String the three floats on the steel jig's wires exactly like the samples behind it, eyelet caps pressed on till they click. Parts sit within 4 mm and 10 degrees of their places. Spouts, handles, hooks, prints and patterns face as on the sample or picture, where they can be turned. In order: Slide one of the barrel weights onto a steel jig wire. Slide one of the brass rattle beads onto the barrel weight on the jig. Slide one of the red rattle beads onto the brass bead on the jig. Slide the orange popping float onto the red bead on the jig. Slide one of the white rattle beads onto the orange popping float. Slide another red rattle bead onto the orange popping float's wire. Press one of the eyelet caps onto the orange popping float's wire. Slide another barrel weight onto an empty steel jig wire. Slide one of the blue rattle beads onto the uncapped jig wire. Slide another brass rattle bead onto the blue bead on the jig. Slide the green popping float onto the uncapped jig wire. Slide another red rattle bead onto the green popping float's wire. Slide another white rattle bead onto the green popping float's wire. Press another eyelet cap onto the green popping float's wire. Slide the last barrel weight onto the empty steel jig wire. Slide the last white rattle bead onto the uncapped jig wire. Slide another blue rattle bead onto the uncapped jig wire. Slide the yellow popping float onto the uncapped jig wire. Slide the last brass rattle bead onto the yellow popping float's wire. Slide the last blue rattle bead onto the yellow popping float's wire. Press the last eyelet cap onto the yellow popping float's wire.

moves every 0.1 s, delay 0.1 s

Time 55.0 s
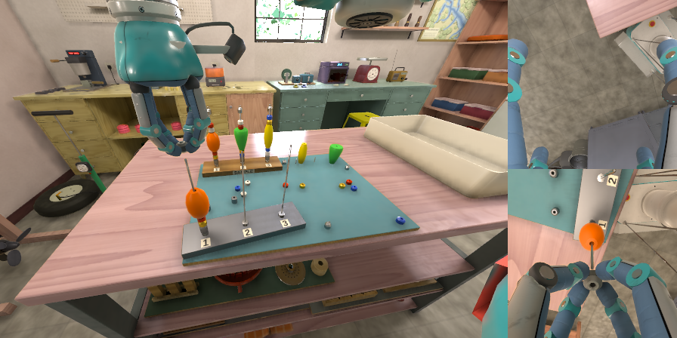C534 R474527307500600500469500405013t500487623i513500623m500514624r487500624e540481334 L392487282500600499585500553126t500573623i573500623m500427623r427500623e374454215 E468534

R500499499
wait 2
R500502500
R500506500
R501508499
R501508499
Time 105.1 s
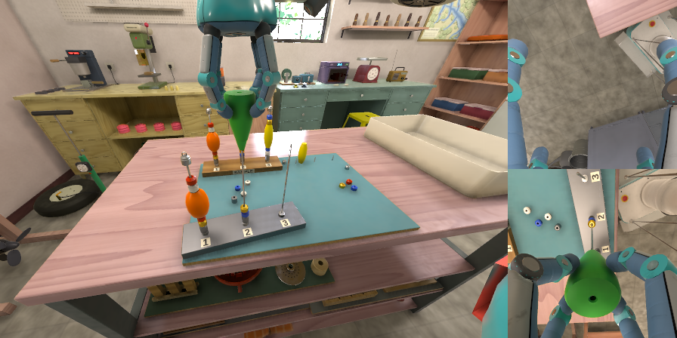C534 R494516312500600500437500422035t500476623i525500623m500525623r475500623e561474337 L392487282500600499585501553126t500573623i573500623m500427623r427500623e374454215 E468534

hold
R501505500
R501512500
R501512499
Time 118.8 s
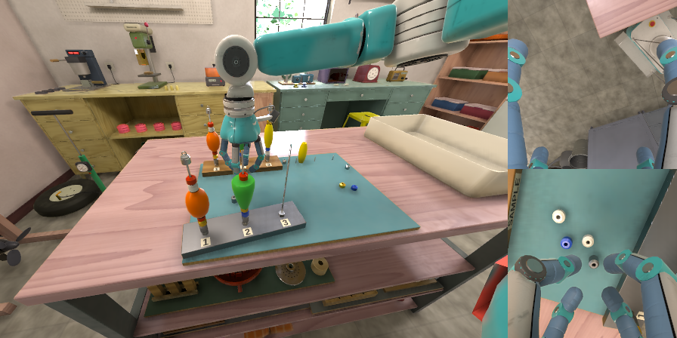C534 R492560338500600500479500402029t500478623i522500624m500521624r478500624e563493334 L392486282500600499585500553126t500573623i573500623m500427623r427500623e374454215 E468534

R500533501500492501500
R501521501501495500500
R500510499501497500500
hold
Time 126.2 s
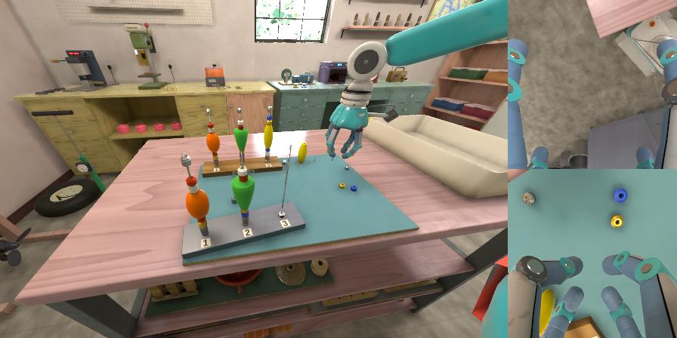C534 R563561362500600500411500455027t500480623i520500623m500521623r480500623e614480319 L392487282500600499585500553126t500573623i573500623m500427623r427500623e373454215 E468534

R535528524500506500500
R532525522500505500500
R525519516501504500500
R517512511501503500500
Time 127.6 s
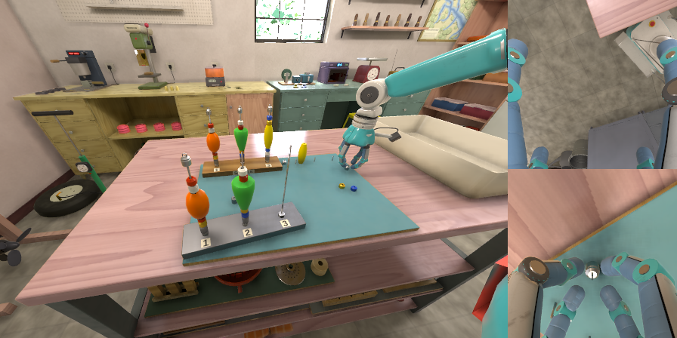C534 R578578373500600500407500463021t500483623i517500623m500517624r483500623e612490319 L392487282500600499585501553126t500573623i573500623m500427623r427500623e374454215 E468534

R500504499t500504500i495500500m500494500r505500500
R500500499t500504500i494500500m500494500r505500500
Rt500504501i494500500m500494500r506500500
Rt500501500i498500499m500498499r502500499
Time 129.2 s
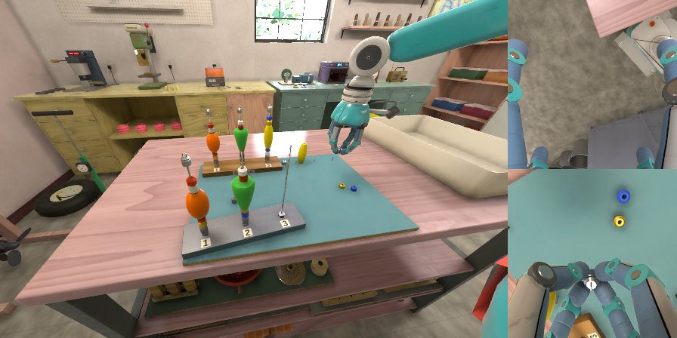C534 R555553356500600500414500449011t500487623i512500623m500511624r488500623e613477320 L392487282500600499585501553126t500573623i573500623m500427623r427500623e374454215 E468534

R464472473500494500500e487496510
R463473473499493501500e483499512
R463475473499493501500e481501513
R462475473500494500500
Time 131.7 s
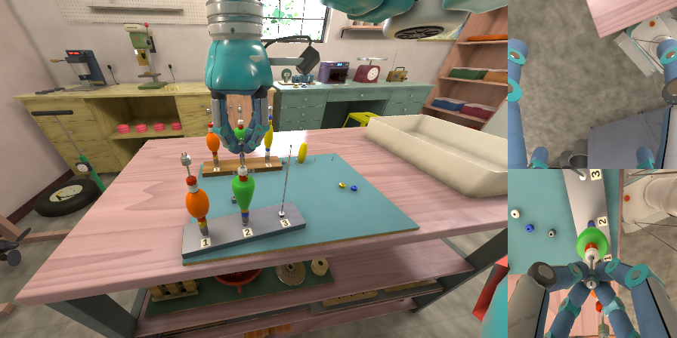C534 R494530312500600500438500422011t500487623i512500623m500511624r488500623e562484336 L392487282500600499585501553126t500573623i573500623m500427623r427500623e374454215 E468534

R501501499500490500500
R501501500500490500500
R500500500500493500500
hold
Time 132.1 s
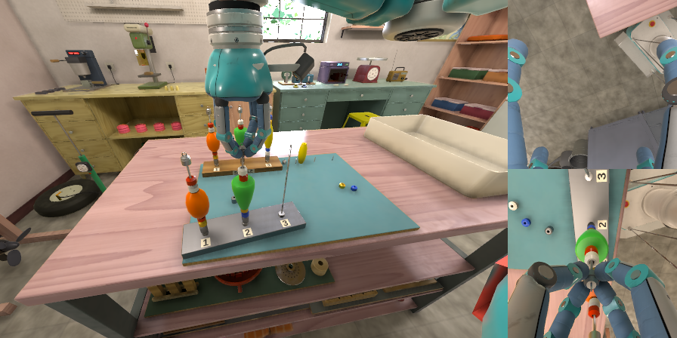C534 R494532312500600500450500413011t500487623i512500623m500511624r488500623e562485336 L392487282500600499585500553126t500573623i573500623m500427623r427500623e374454215 E468534

Rt500501499m500498499
hold
R501499499t500503498i495500498m500495497r505499498
Rt500511494i484499491m500483490r516499491
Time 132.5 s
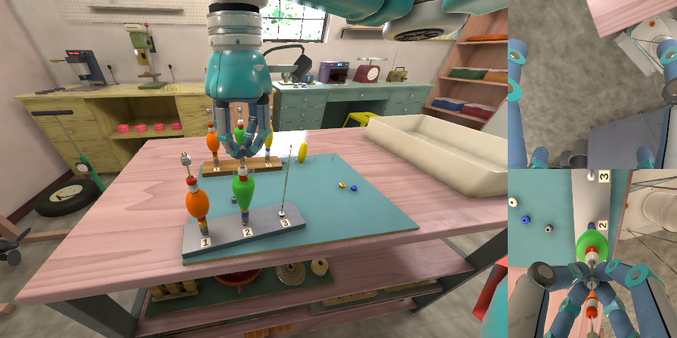C534 R494532312500600500451500413011t500487623i512500623m500511624r488500623e562485336 L392487282500600499585501553126t500573623i573500623m500427623r427500623e374454215 E468534

R501501499t500519488i473500481m500472480r528499481
R501503499t500524483i467500472m500466472r534499472
R501506499
R501508499i468500473m500468473
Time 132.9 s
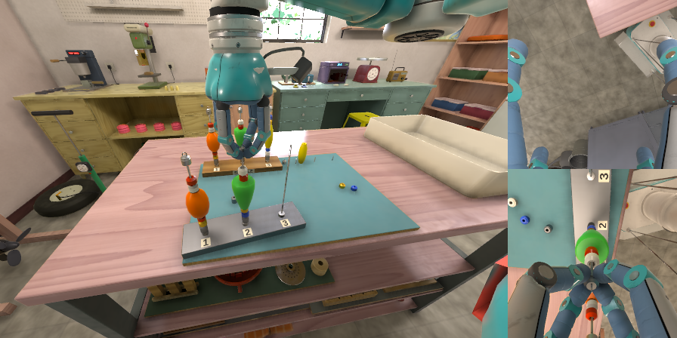C534 R494533312500600500451500413007t500489622i510500622m500509622r490500622e562485336 L392487282500600499585500553126t500573623i573500623m500427623r427500623e374454215 E468534

R501511500i468499475m500470475r532499474
R502513500i469499475r531499474
R502514500i468500473m500469473r532500473
hold
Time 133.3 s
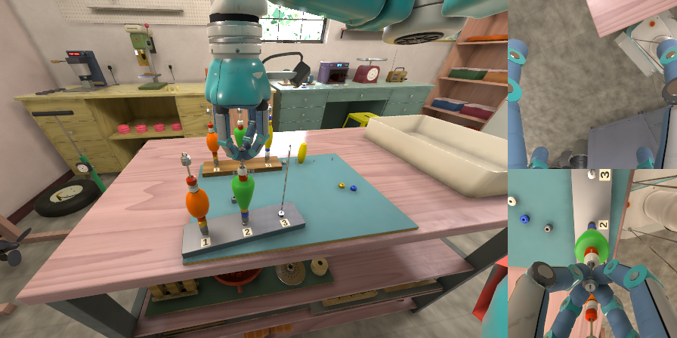C534 R494534313499600501451500413006t500488622i510500621m500507621r491500621e562486337 L392487282500600499585500553126t500573623i573500623m500427623r427500623e373454216 E468534

hold
hold
R502506501t500519488i474500482m500476482r525500482
R502499501t500514493i481500489m500482489r519500489
R502496501t500511494i485500492m500487492r514500492
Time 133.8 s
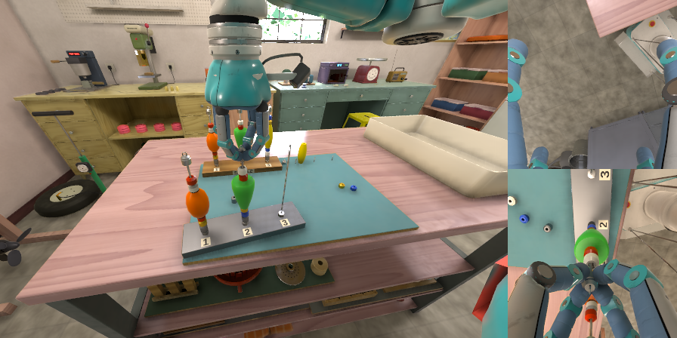C534 R494534312500600500451500413006t500488622i510500622m500507621r490500621e562486337 L392487282500600499585500553126t500573623i573500623m500427623r427500623e373454216 E468534

R502494501t500508496i488500494m500489494r512500494 L501498500
Rt500506497i490500495m500491495r510500495
Rt500505498i492500496m500493496r508500496
Rt500504498i493500496m500494496r507500496
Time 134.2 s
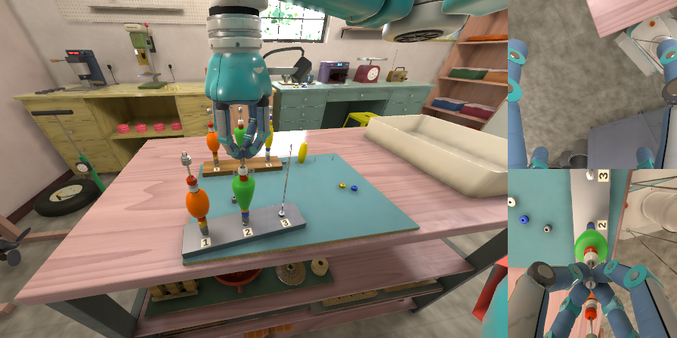C534 R494533312500600499451500413009t500487623i511500623m500509623r489500623e562485336 L392487282500600499585500553126t500573623i573500623m500427623r427500623e374454215 E468534

Rt500503499i494500497m500494497r506500497
Rt500502499i496500498m500496498r505500498
Rt500501499i498500499m500498499r502500499
R501498500t500499500i501500500m500501500r499500500
R501497500t500498500i502500500m500502500r498500500
R501495500t500496500i503500500m500503500r497500500
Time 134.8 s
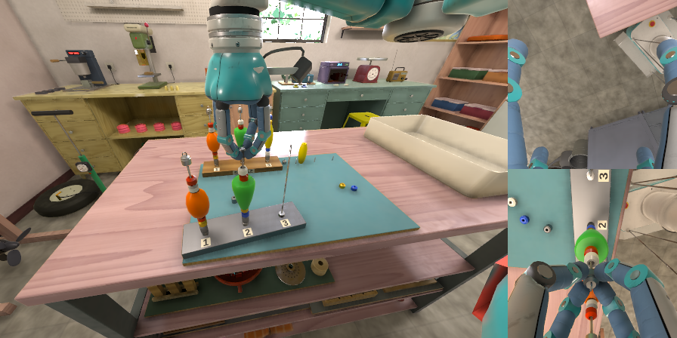C534 R494533312500600500451500413012t500486623i512500623m500511623r487500623e562485336 L392487282500600499585500553126t500573623i573500623m500427623r427500623e374454215 E468534

R501489500501502500500t500495500i504500500m500504500r496500500
R500481502501504500500t500494500i508500500m500509500r492500500
R496475509500506500500t500495500
R493473517500507500500i506500500
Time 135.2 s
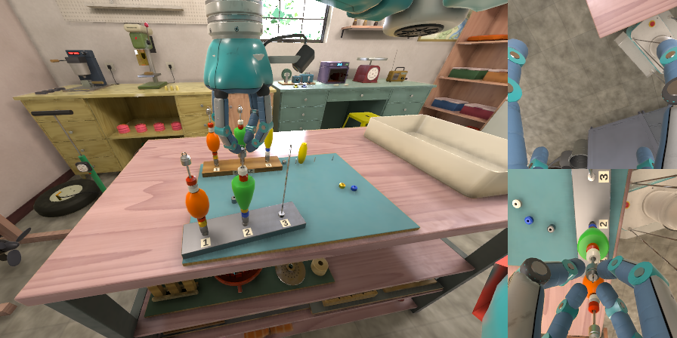C534 R494527313500600500448501415023t500481623i517500623m500517623r482500623e561481337 L392487282500600499585501553126t500573623i573500623m500427623r427500623e374454215 E468534

R492481522500508500500
R492493523500508500500
R491508522500508500500
R491522521500508501500
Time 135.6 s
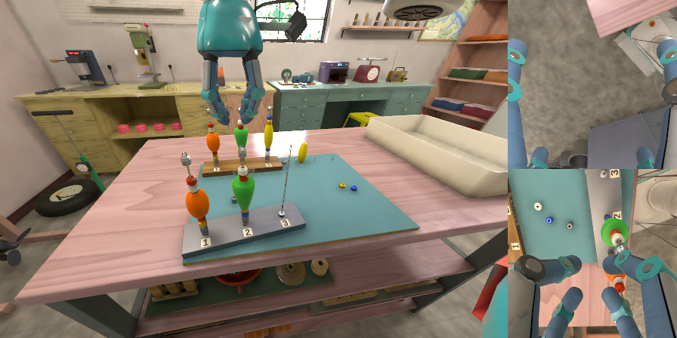C534 R490521323500600500438500422029t500478623i521500623m500521623r478500623e560479337 L392487282500600499585501553126t500573623i573500623m500427623r427500623e374454215 E468534

R493536518500508500500
R495544515501508500500
R497549510501508500500
R498550507500508501500e499523495
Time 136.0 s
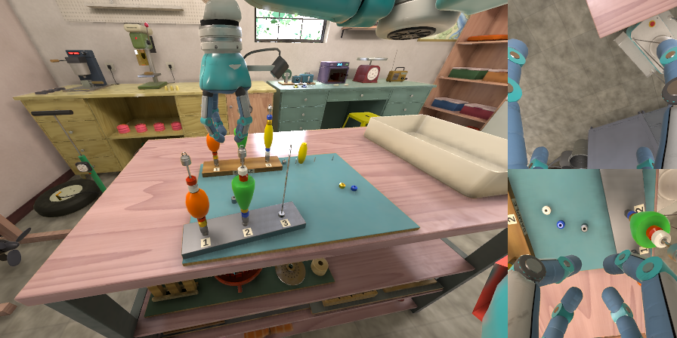C534 R487535330501600500430500429030t500478623i522500623m500521623r478500623e559486336 L392487282500600499585501553126t500573623i573500623m500427623r427500623e374454215 E468534

R499551504500508501500
R499550503501508500500
R499547501501508500500
R500542501501507500500
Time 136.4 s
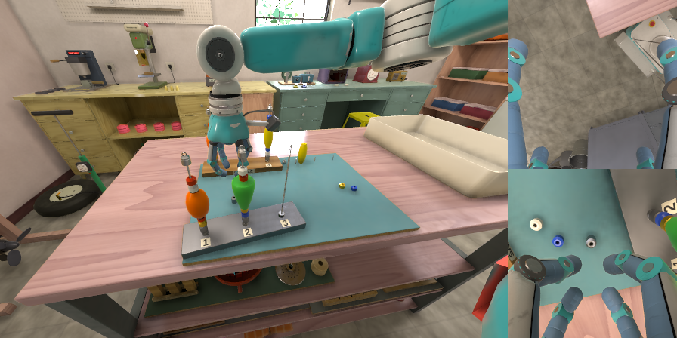C534 R486558333500600500422500438030t500478623i522500623m500521623r478500623e558496333 L392487282500600499585501553126t500573623i573500623m500427623r427500623e374454215 E468534

R501532500500506500500
R501522499500505501500
R501510499
R500502499
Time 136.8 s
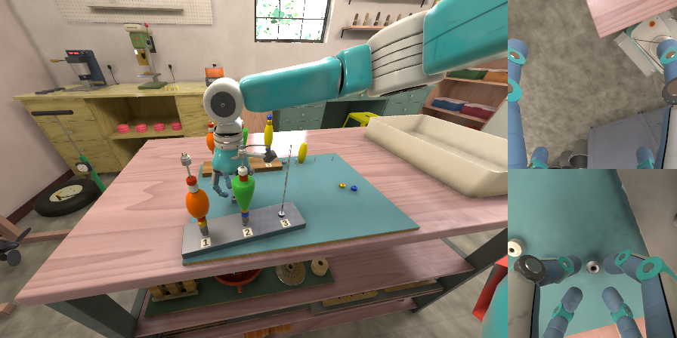C534 R486574333500600500416500446030t500478623i522500623m500521623r478500623e557505330 L392487282500600499585501553126t500573623i573500623m500427623r427500623e374454215 E468534

hold
hold
R501505499t500504500i496500500m500496500r505500500
R501512499t500505500i495500500m500495500r506500500
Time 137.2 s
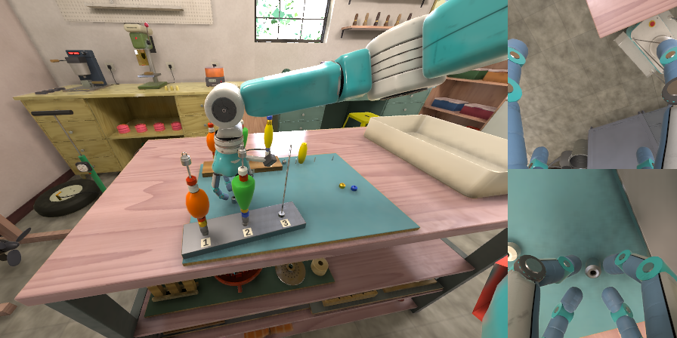C534 R486574333500600500416500446030t500478623i522500623m500521623r478500623e557505330 L392487282500600499585501553126t500573623i573500623m500427623r427500623e374454215 E468534

R500513499m500495500
R500509499t500505500i495500500m500495500r506500500
R500504499t500505500i495500500m500495500r506500500
Ri495500500m500495500r506500500
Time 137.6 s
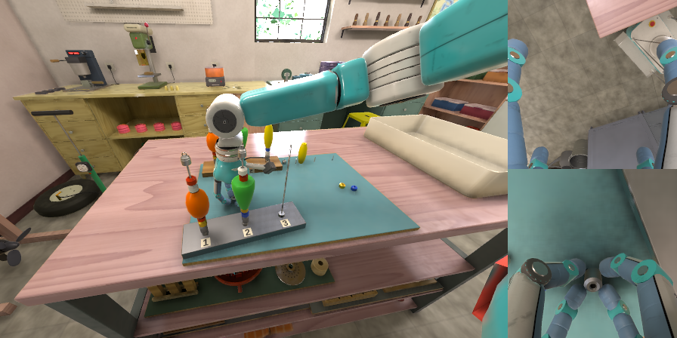C534 R486580333500600500416500446018t500484623i516500623m500516623r485500624e556508328 L392487282500600499585501553126t500573623i573500623m500427623r427500623e374454215 E468534

Rt500505500i495500500m500494500r506500499
R501498499t500505500i494500500m500494500r507500499
R501495499t500502499i497500498m500496498r504500498
R501491500i496500497m500496497r505500497
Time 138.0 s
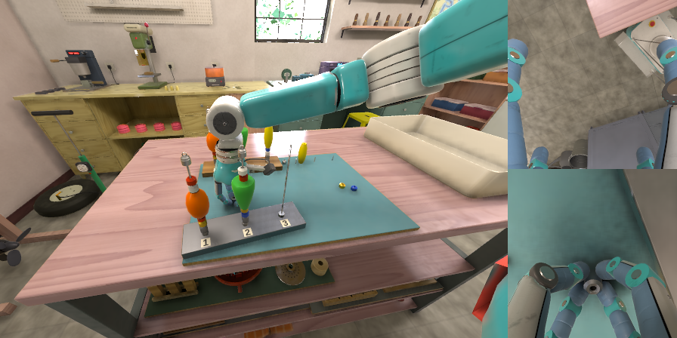C534 R486580333500600500416500446012t500488624i513500624m500513624r488500624e556508329 L392487282500600499585501553126t500573623i573500623m500427623r427500623e374454215 E468534

R503484502
R506476505r504500498
R511465508
R515456508
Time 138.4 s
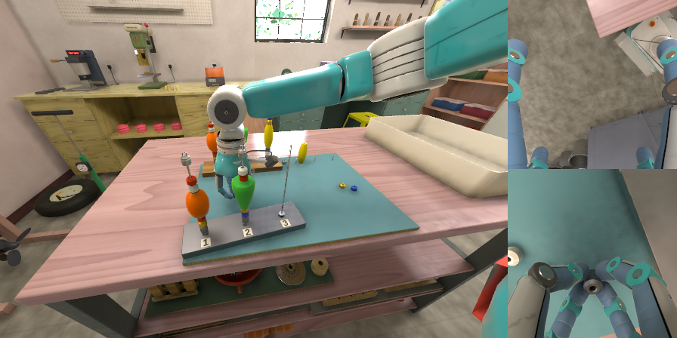C534 R488572335500600500416500446012t500487623i513500623m500513623r489500624e560503331 L392487282500600499585500553126t500573623i573500623m500427623r427500623e374454215 E468534

R518450505
R520447501500500499500
R521448495
R522449489e522471505
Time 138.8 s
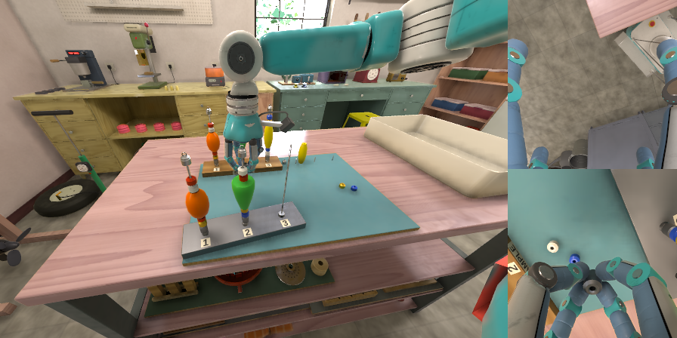C534 R496550337500600500416500446012t500487623i513500623m500513623r488500624e569491335 L392487282500600499585501553126t500573623i573500623m500427623r427500623e374454215 E468534

R523451481
R524455475
R526463471
R526471470
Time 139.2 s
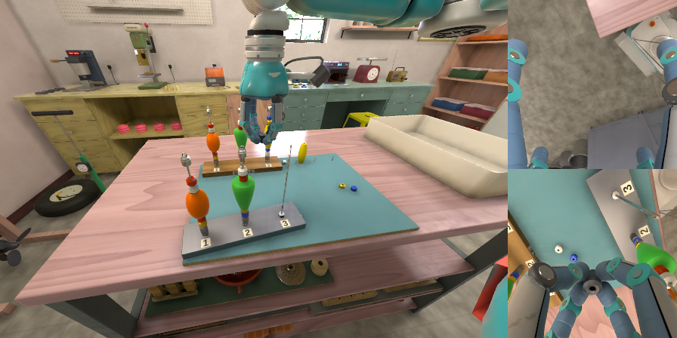C534 R504533329500600501416500446012t500487623i513500623m500513623r488500624e577483335 L392487282500600499585501553126t500573623i573500623m500427623r427500623e374454215 E468534

R522483474
R517494482
R509499491
R503500497
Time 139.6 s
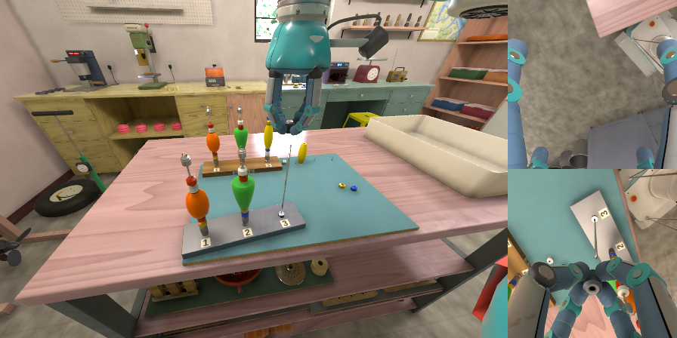C534 R514525319500600501416500446012t500487623i513500623m500513623r488500624e584478334 L392487282500600499585501553126t500573623i573500623m500427623r427500623e373454215 E468534

hold
hold
hold
hold
R501506500
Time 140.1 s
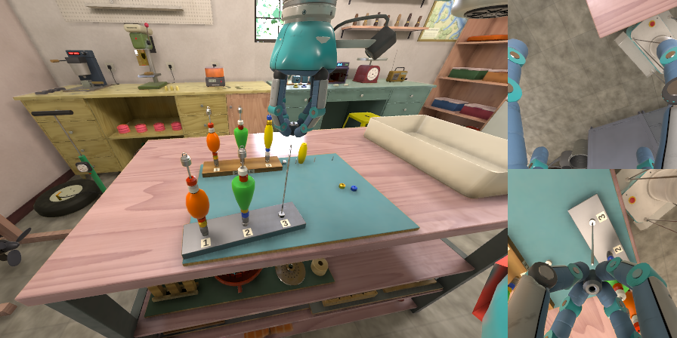C534 R515526318500600500416500446012t500487623i513500623m500513623r488500624e585478334 L392487282500600499585501553126t500573623i573500623m500427623r427500623e374454215 E468534

R501512500
R501512500
R500510499
R500512499t500503498i497499499m500497499r504499498
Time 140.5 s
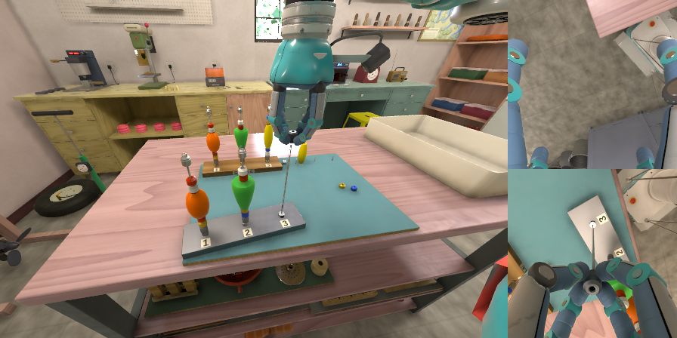C534 R515530319500600500416500446012t500487623i513500623m500513623r488500624e585480334 L392487282500600499585501553126t500573623i573500623m500427623r427500623e374454215 E468534

R500517499
R501525499
R501529499
R501526499
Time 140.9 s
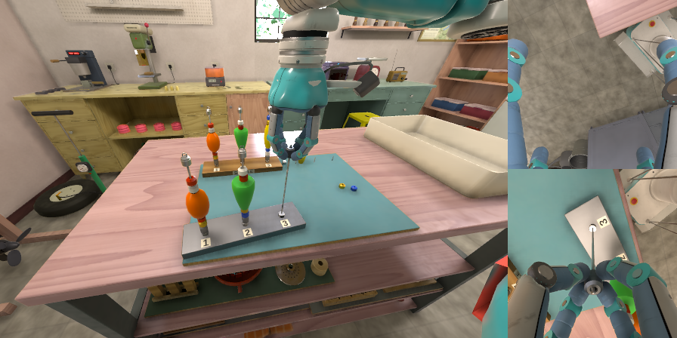C534 R515538319500600500416500446012t500488622i513500623m500513624r489500624e585485333 L392487282500600499585500553126t500573623i573500623m500427623r427500623e374454215 E468534

R500520499
R500511499
hold
hold
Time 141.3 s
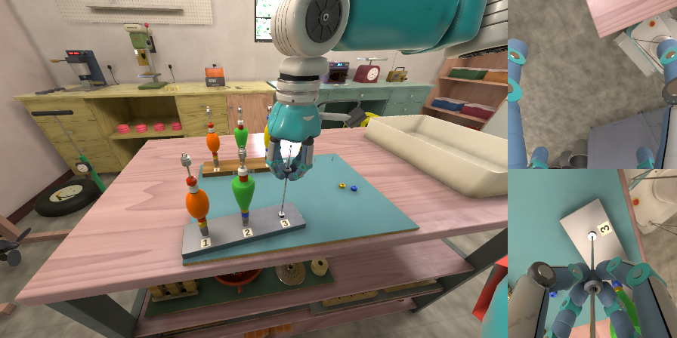C534 R515548318500600500416500446012t500488622i513500623m500513624r489500623e585490332 L392487282500600499585501553126t500573623i573500623m500427623r427500623e374454215 E468534

hold
Rt500501500i498500499m500498499r502500499
Rt500499500i499500500m500499500r501500500
R501490499t500498500i502500500m500502500r498500500
R501480499t500497500i503500500m500503500r497500500
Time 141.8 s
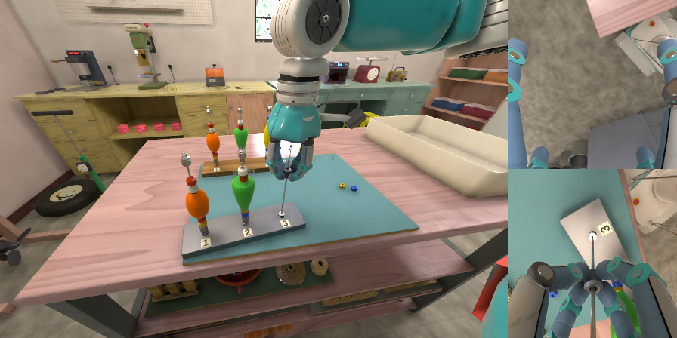C534 R515547318500600500416500446013t500487623i514500623m500513624r488500624e585490332 L392487282500600499585501553126t500573623i573500623m500427623r427500623e374454215 E468534

R500467500500503500500t500496500i504500500m500505500r496500500
R499460500500505500500t500493500i507500500m500508500r491500500
R498462503500506500500
R496470506500507500500
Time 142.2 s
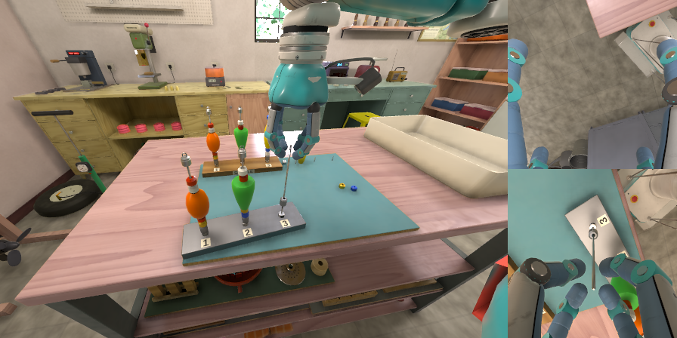C534 R514533319500600500413500450024t500481623i518500623m500519624r483500624e585484333 L392487282500600499585501553126t500573623i573500623m500427623r427500623e374454215 E468534

R493482513500507500500m500502500
R488494520500507500500
R483508527500506500500
R480519532500506500500
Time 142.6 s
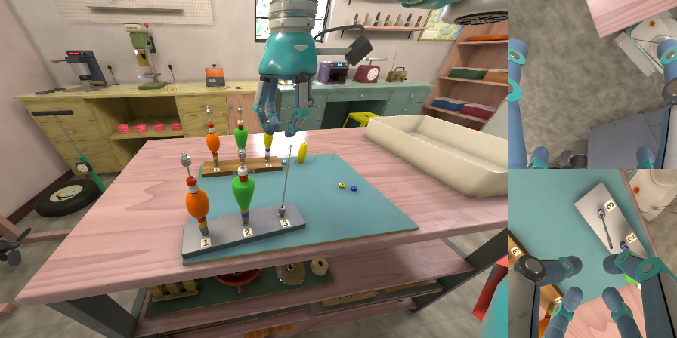C534 R509529328500600500408500460029t500479623i522500623m500522624r478500624e581481335 L392487282500600499585501553126t500573623i573500623m500427623r427500623e373454215 E468534

R480529533500507500500
R481535531501507500500
R483539528501506500500
R485541525501506501500
